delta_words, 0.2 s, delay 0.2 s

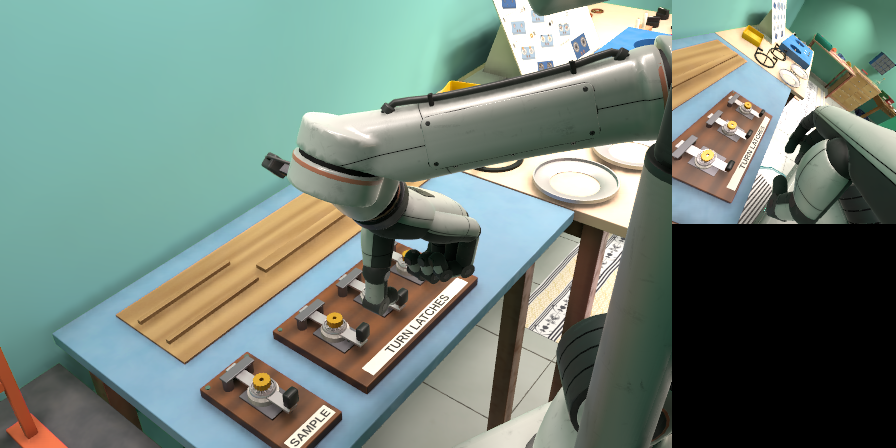R 66 574 666, 0 100 -1, 69 1 72, 25, tips 23 34 155, 24 99 157, 9 61 105, -14 57 94, -30 55 85. Base. Camera 736, -2 57 82, 100 4 0

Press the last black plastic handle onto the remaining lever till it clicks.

done
